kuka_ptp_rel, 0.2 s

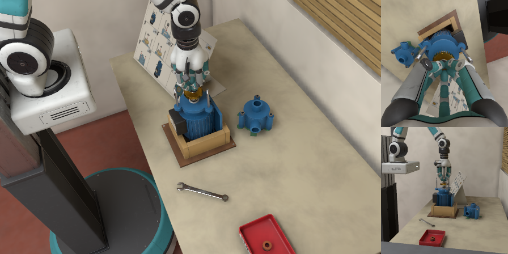R joints 14 14 129 0 38 -114, 448 -92 263, 0 0 -100, -18 98 1, 9, tips 0 -12 146, 12 -4 147, 7 10 147, -7 10 146, -13 -5 147. Torso joints 750. Base. Camera 230 -786 973, 17 60 -78, 93 -37 -8

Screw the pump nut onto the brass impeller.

PTP_REL {A1 -0.06, A2 0.00, A3 0.02, A4 -0.28, A5 -0.16, A6 -22.47}
GRIP(8.0)
